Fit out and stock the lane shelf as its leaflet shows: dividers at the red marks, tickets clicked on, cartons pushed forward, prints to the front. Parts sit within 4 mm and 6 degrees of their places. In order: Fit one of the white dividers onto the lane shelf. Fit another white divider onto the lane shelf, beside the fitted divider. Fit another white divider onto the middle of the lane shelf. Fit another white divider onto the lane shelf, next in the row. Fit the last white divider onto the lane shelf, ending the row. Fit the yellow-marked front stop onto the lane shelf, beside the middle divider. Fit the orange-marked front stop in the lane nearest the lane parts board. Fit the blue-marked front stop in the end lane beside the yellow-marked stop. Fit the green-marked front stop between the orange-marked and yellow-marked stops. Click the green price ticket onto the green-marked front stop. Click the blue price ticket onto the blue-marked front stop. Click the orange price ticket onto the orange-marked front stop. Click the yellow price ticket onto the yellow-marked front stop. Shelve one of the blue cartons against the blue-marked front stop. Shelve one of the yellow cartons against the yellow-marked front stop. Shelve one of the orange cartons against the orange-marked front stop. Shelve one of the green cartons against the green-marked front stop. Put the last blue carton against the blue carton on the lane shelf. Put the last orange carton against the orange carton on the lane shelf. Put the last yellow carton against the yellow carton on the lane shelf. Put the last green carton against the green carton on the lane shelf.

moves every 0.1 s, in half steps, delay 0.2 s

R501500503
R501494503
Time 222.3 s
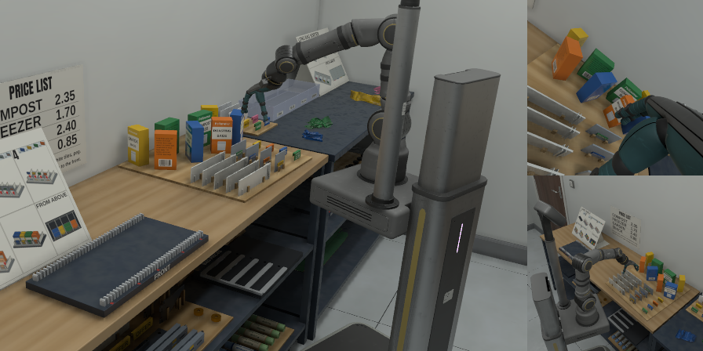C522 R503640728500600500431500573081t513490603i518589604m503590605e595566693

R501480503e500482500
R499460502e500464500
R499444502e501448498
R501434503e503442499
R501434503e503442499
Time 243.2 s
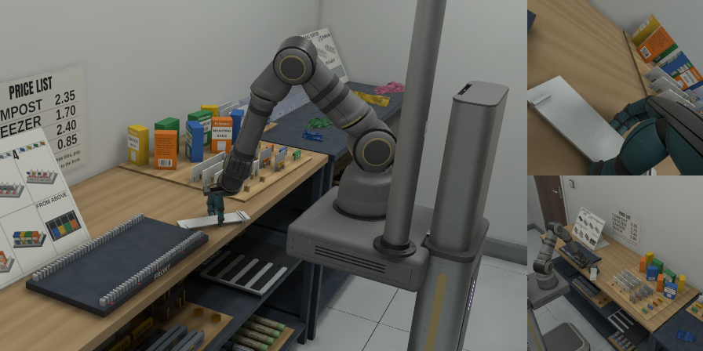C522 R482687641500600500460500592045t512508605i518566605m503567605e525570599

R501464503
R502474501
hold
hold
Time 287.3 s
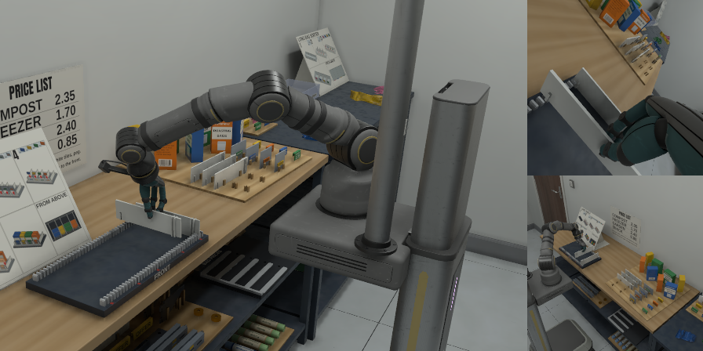C522 R446667598499600492540508591000t512531605i518543605m502542603e510586574

R503518503500496511500
R501518503
R501518503
R501520503
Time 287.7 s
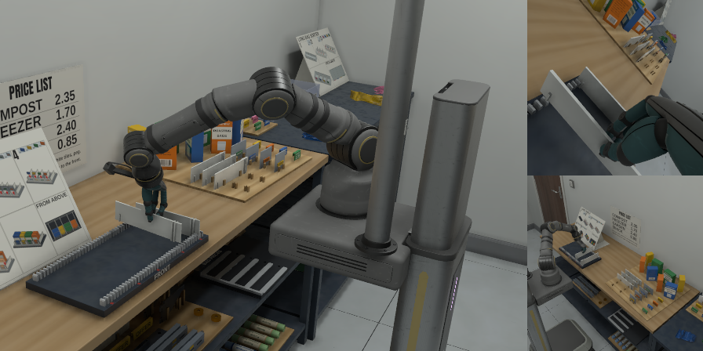C522 R446670598492599491537511592000t512531605i518543605m502542603e512584573

R502518501
R504514500
R508510497
hold
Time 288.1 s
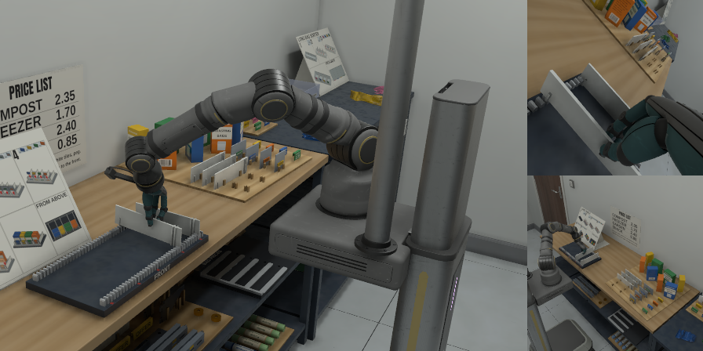C522 R446673598491599491537511592000t512531605i518543605m502542603e511585572

hold
hold
hold
hold
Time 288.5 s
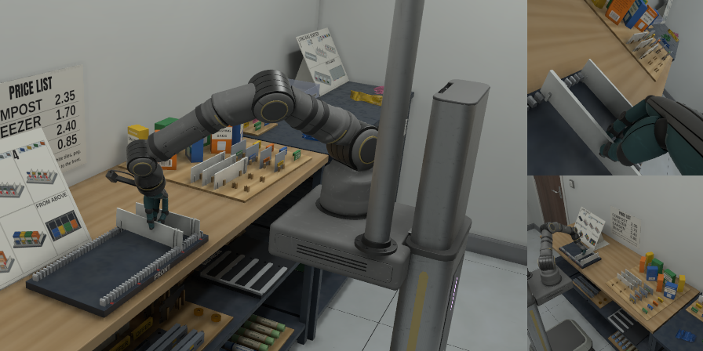C522 R447674598491599491537511592000t512531605i518543605m502542603e512585572

R504498502
hold
hold
R504498502
hold
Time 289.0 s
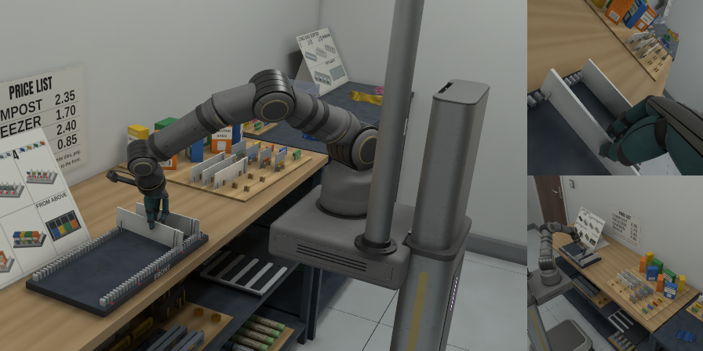C522 R447674598491599491537511592000t512531605i518543605m502542603e512585572

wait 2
R501502503499500497500
R498504504496500494500
R498506504495500491500
R498506504494500489500
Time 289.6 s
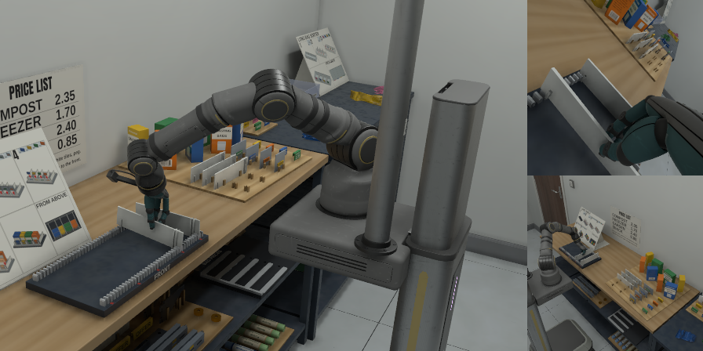C522 R447674598492599491537511592000t512531605i518543605m502542603e512585572

R497506503494498489500
R498506504494498489500
R498508504
R498508504
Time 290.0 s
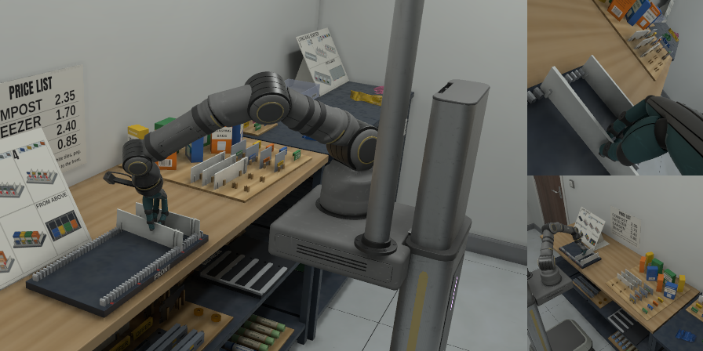C522 R447675598498599488538512592000t512531605i518543605m502542603e509587574

R499506502
hold
hold
hold
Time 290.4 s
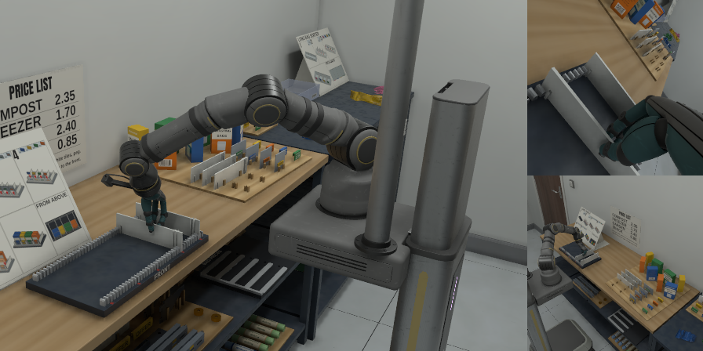C522 R447676598500599487537512592000t512531605i518543605m502542603e508588575

Rt498487499i500509501m498512502
Rt499486498m499511500
Rt500486498i499510501m499511500
R501500503t500493499i500508500m500507501
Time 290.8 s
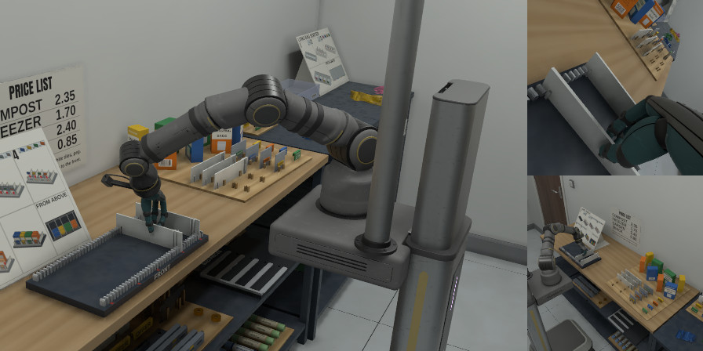C522 R447676598500599487538512592012t511524604i518548605m501549604e508588575

Rt500501501i500504500m501503502
Rt499505502i500501500m502501502
Rt500506501
Rm501499500
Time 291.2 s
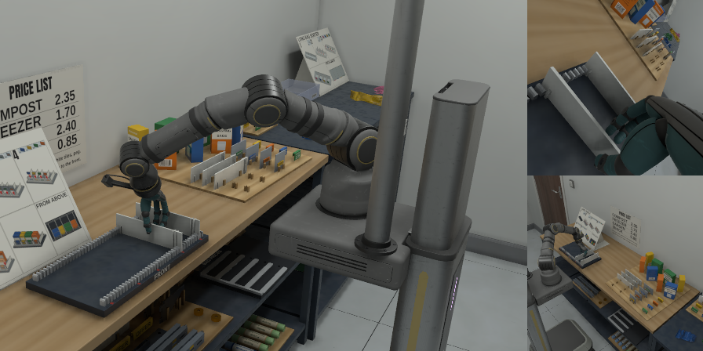C522 R447677598500599487538512592023t511519604i518555605m502555605e508588575

hold
hold
R499482502
R501464503
R501440509496498498500
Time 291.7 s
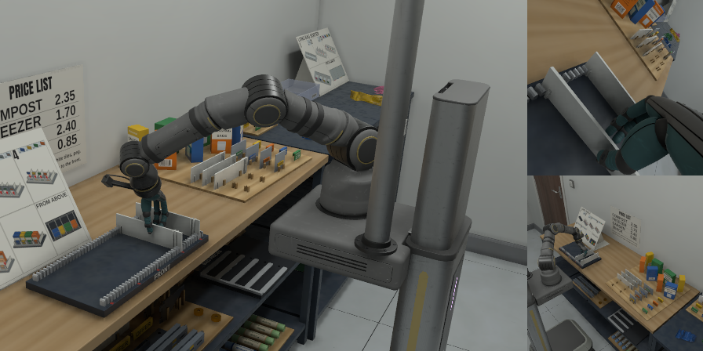C522 R447676598500599487538512592019t511523604i518554605m503554605e508588575

R501420518491494496500
R502398540475482492500
R503382564461470490500
R505376589447458491500
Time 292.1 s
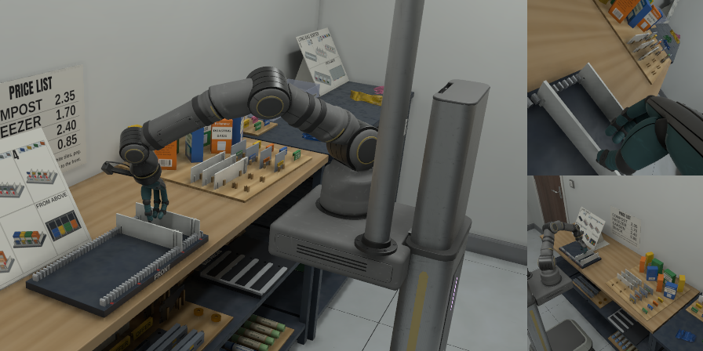C522 R447665600502598482535516592019t511523604i518554605m503554605e511582578

R507382605441450494500
R510402618440444503500
R513422627442442512500
R517442638449438524500
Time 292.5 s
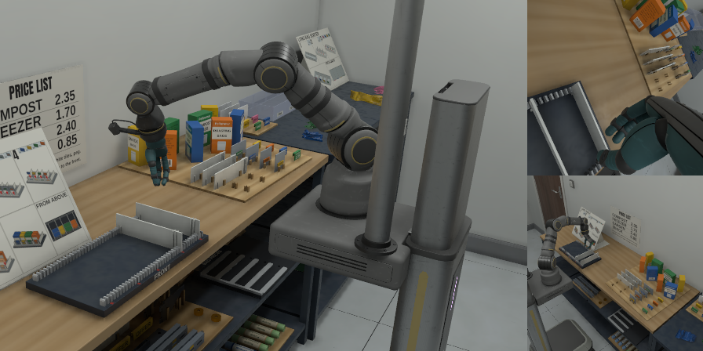C522 R448647614513589457514542590019t511523604i518554605m503554605e515572593

R523456649455438533500
R531470657467438540500
R537480662478440545500
R545490663492444549500
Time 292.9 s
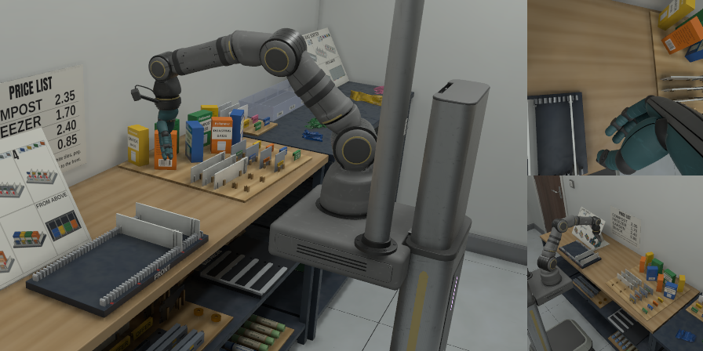C522 R451639635518578440479563575019t511523604i518554605m503554605e519568609

R552498662503448549500
R560508659513454547500
R566516655520458544500
R574522652527464538500
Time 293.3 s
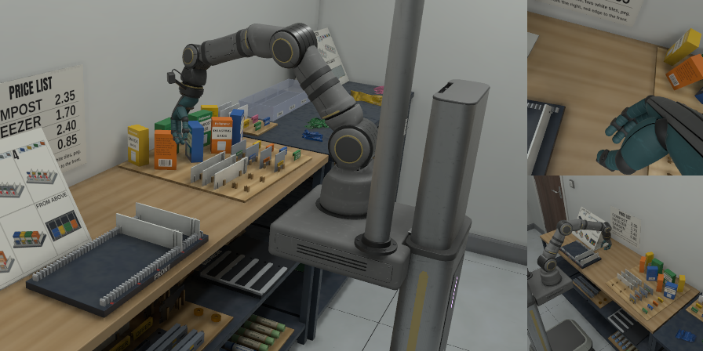C522 R459638660515581443443554562019t511523604i518554605m503554605e525566621

R581526646533468534500
R586534639538472527500
R591540633543474523500
R596552626543478516500
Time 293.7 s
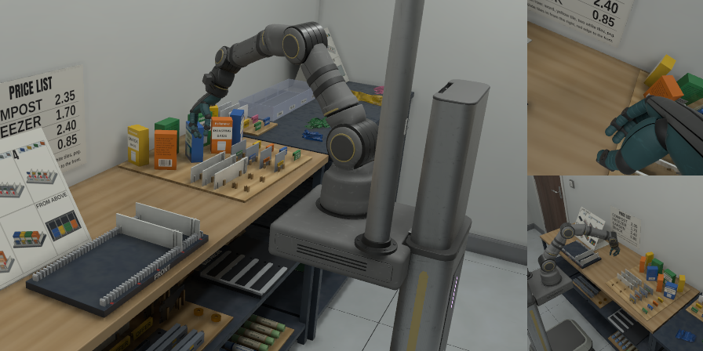C522 R470643683507591459424532557019t511523604i518554605m503554605e532566630

R599562619543480512500e537514546
R601574611543484507500e535518550
R599584599541486505500e537524551
R595586589539488501500
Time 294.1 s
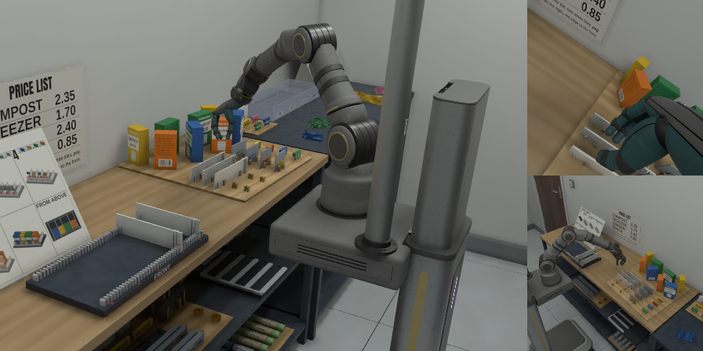C522 R485652703503598481416513552019t511523604i518554605m503554605e538568638

R587580576535490500500
R569564562529492499500
R551548544522494499500
R530530526
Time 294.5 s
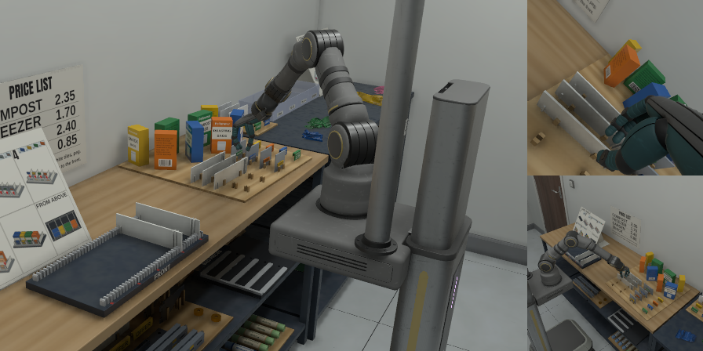C522 R499664716503600500413503549019t511523604i518554605m503554605e544573646

R516514513
hold
hold
hold
